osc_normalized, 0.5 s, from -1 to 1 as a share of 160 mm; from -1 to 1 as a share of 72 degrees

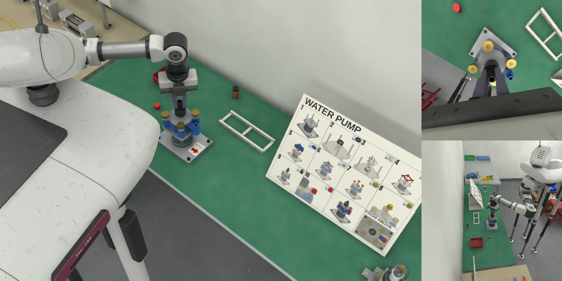R 623 19 185, -1 1 -100, 59 -81 -1, 15. Base. Camera -206 -543 1250, 55 30 -78, 47 -88 -1

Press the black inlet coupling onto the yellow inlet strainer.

[0.000, 0.001, -0.033, 0.000, -0.003, 0.000, 0.85, 0.000, 0.000, 0.000]
